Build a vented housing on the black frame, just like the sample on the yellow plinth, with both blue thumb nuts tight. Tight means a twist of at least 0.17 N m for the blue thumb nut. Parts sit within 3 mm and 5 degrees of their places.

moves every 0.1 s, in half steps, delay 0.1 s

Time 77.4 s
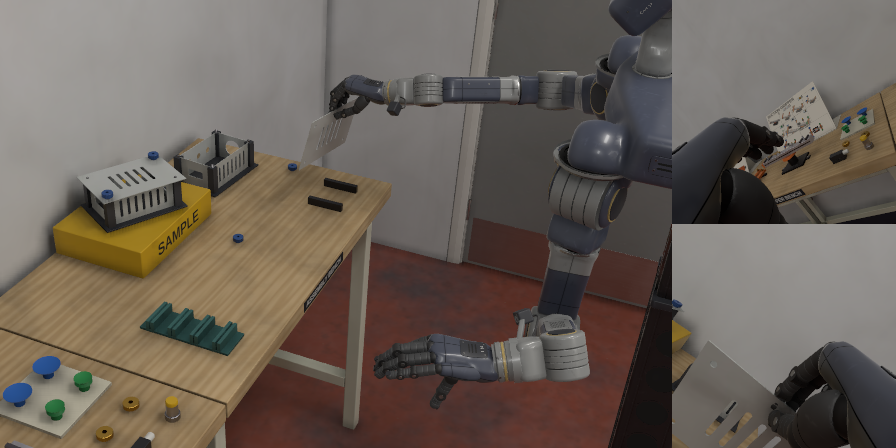C533 R509729731443579523427439530000t516540624i521554626m505552624r487549621l473551609e636706723 L538734504436577503577564496096t515512623i521394624m504394625r487393622l472396602e608753559

B509500500
B518500500
B527500500
B535500499
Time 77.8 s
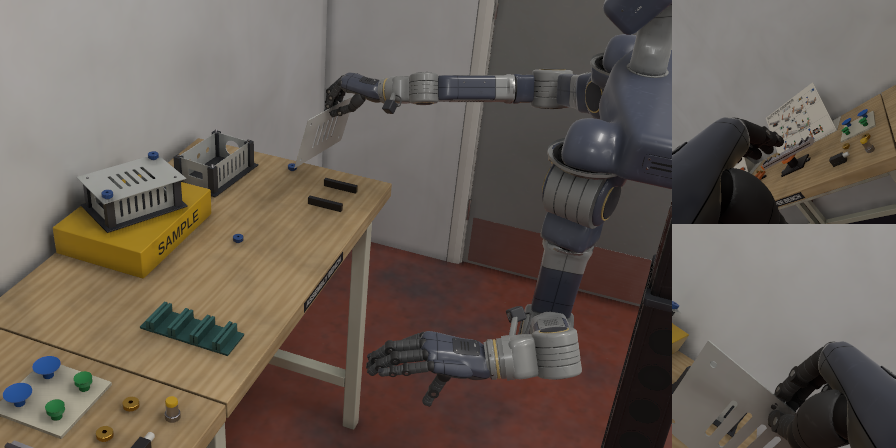C533 R505728733443579523427439530000t516540624i521554626m505552624r487549621l473551609e632706725 L534734506436576504576565496096t515512623i521394624m504394625r487393622l472396602e604753560

B542500499
B548500499
Rt499509496r501498499 B552500500
B555500500
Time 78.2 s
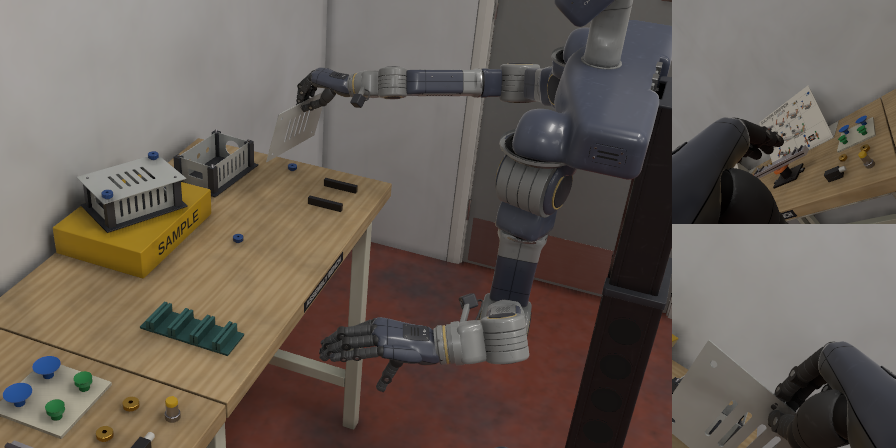C533 R490729740444579523427439530000t516540624i521554626m505552624r487549621l473551609e616706732 L518734513436577504576564496096t515512623i521394624m504394625r487393622l472396602e588753567

B556500499
B556499499
B554499499
B551500499
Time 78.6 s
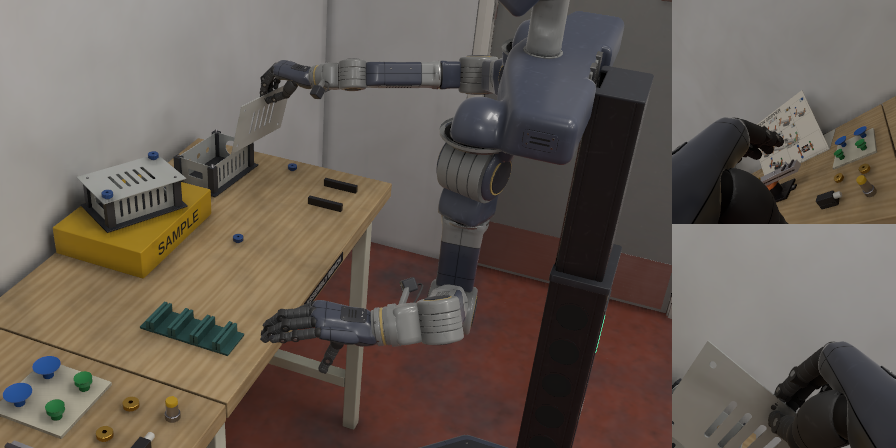C533 R467729750444579524427439530000t515540623i521553625m505552624r488549621l473551609e594706741 L495734523436577504577564496096t515512623i521394624m504394625r487393622l472396602e565753577

B546500499
B541500500
B534500500
B526500500
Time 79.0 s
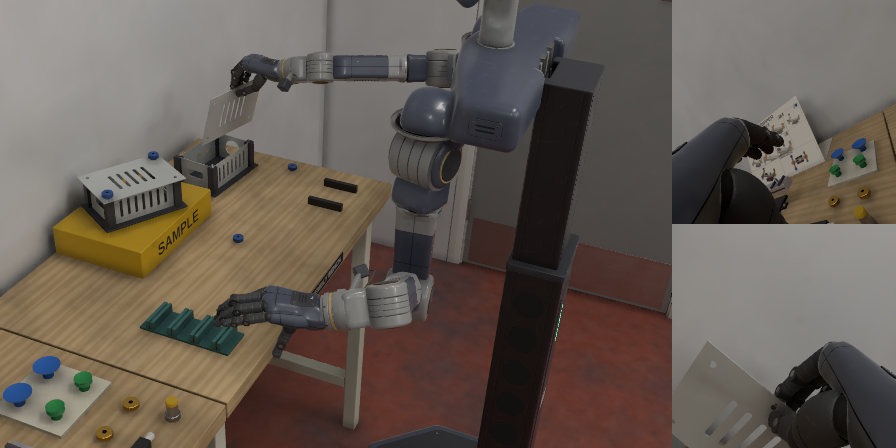C533 R448729759444579524427439530000t515540623i521553625m505552624r488549621l473551609e575706750 L475734531436577504577564495096t515512623i521394624m504394625r487393622l472396602e545753585

B517500500
B508500500
hold
hold
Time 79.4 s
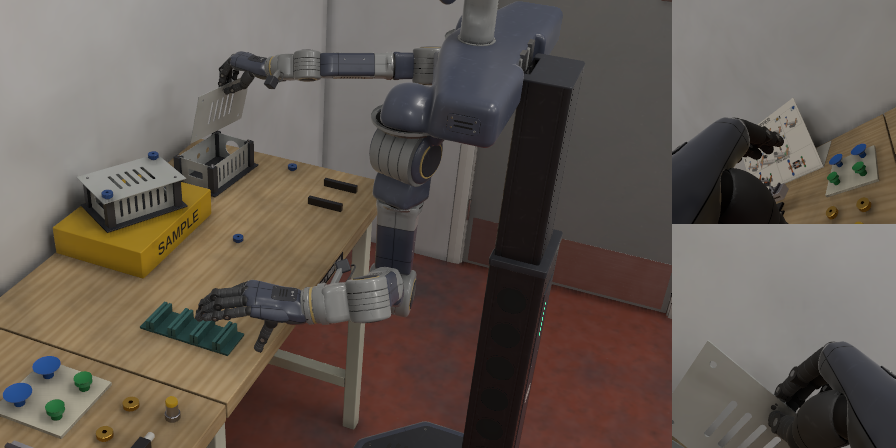C533 R440729762444579524427439531000t515540623i521553625m505552624r488549621l473551609e568706753 L468734535436577504577564495096t515512623i521394624m504394625r487393622l472396602e538753588

hold
hold
hold
hold
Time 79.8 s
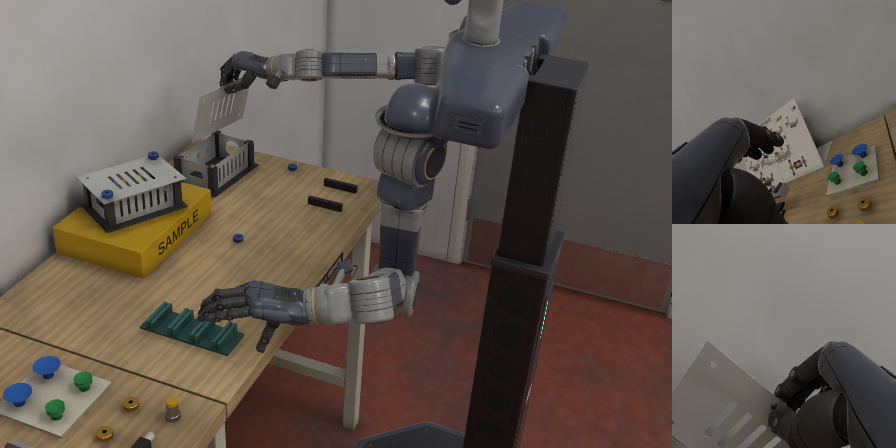C533 R441729762444579524427439531000t515540623i521553625m505552624r488549621l473551609e567706753 L468734534436577504576564496096t515512623i521394624m504394625r487393622l472396602e538753588

hold
hold
hold
R472500496502496500500
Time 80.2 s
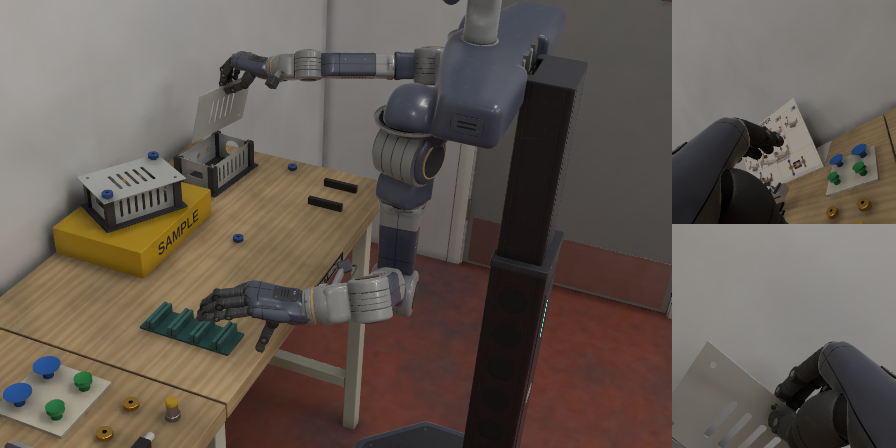C533 R441729762444579524427439530000t515540623i521553625m505552624r488549621l473551609e567706753 L468734534436577504577564495096t515512623i521394624m504394625r487393622l472396602e538753588

R440504497502490500500
R428506495502488498500
R434510497504490498500t498509498i499492497r500499499
R456520495504492500500
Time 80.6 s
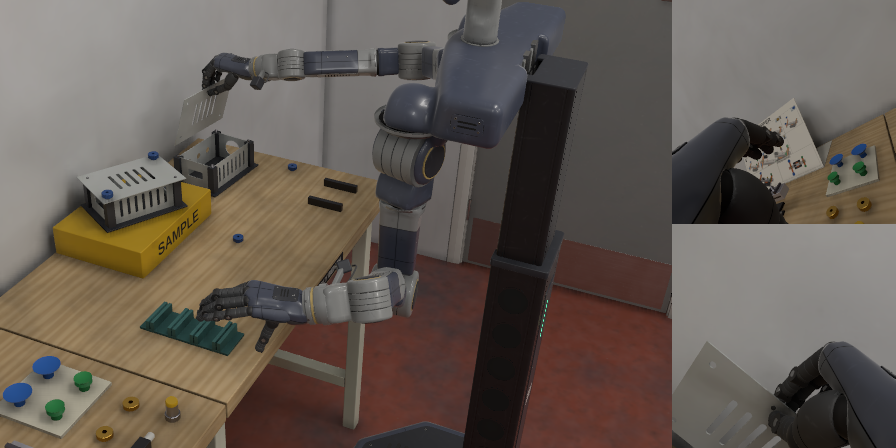C533 R430730761443580521425439526000t515540623i521553625m505552624r488549621l473551609e557702751 L468734534436577504577564495096t515512623i521394624m504394625r487393622l472396602e538753588

R480534496
R496540498
R506542496
R520532488500502504500
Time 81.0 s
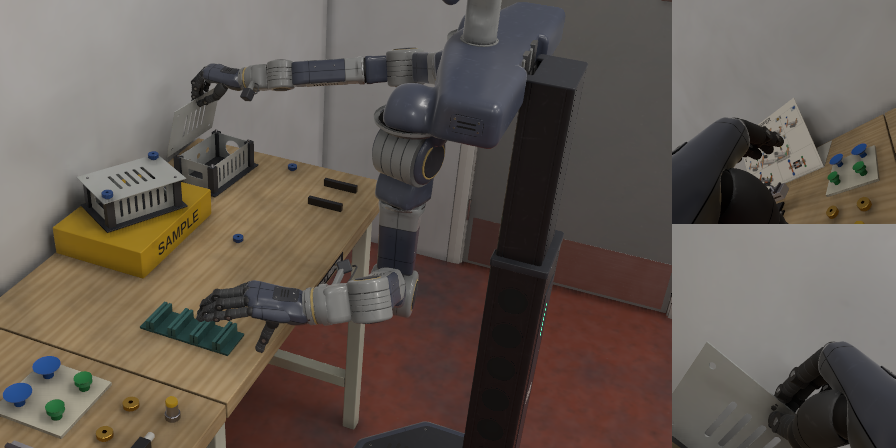C533 R423739761443579520424439522000t515539624i521553625m505552624r488550620l473551609e551705747 L468734534436577504576564495096t515512623i521394624m504394625r487393622l472396602e538753588

R534518479502504508500
R540512477504506512500e541582465
R540512477504508516500e537588449
R538518479504510516500t500511496i499491497m500497499l500498500
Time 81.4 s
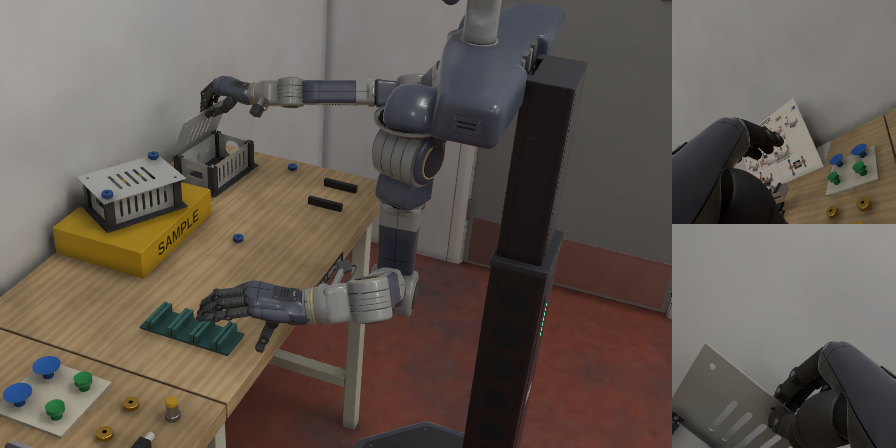C533 R430744757438575524429434523000t515539624i521553625m505552624r488549620l473551609e558720742 L468734534436577504577564495096t515512623i521394624m504394625r487393622l472396602e538754588

R536522479504510514500
R532524480504508514500
R530522480506508514500
R530522482504508514500
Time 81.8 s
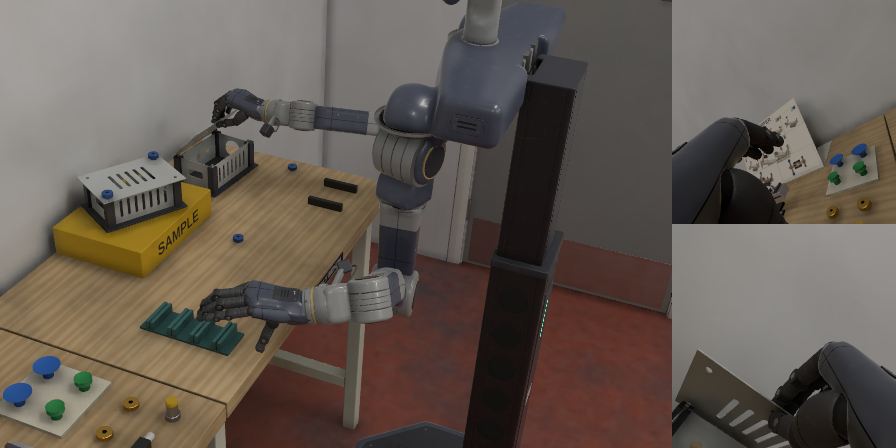C533 R436749753432567530438426526000t514539624i520551625m505551624r488550620l472549609e565739726 L468734534436577504577564495096t515512623i521394624m504394625r487393622l472396602e538753588

R528522484504508514500
R522518492
R512510498
R504496504t501513495m500499499r500499500
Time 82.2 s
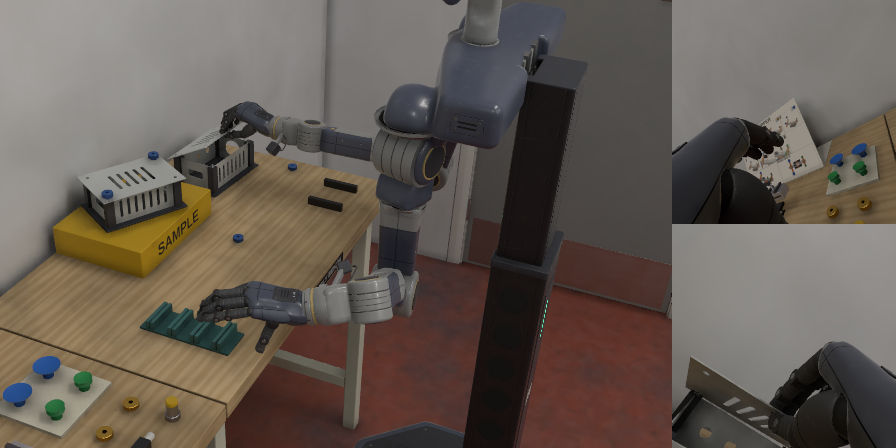C533 R441753751429562534445421527000t514538624i520550625m505551624r488550621l473549609e567749705 L468734534436577504577564496096t515512623i521394624m504394625r487393622l472396602e538753589

R502498502500502500500
hold
hold
R506496498t501513496i500494498r501497499
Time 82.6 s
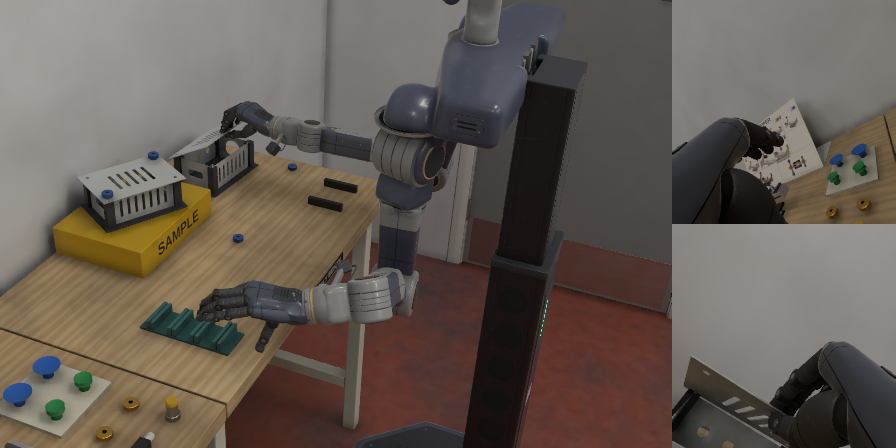C533 R441753751429562535445421527000t514538624i520550625m505551624r488551621l473549609e566749705 L468734534436577504577564495096t515512623i521394624m504394625r487393622l472396602e538753589

R508498496
R510498496
R510498496500502500500
R512506496500502502500
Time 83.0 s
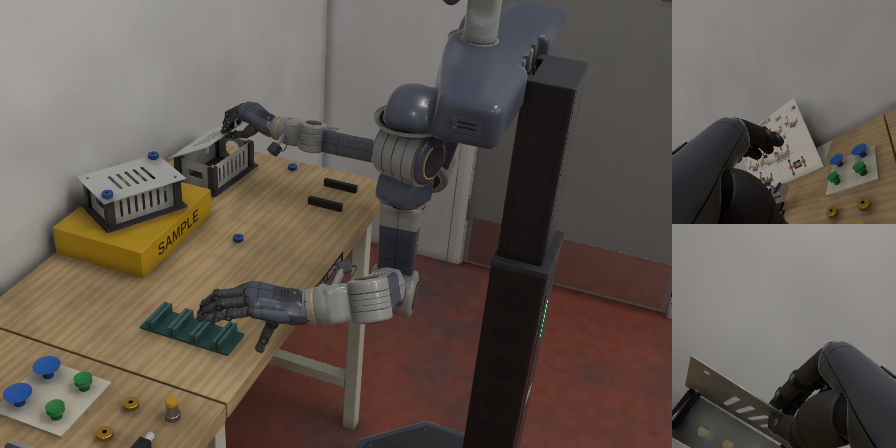C533 R442753750429561535445421527000t514538625i521550625m505551624r488550621l473549609e567749704 L468734534436577504577564496096t515512623i521394624m504394625r487393622l472396602e538753589

R512518492500502502500e504506478
R512528492500502502500e510504492
R512528496502502504500
R512532496502502504500
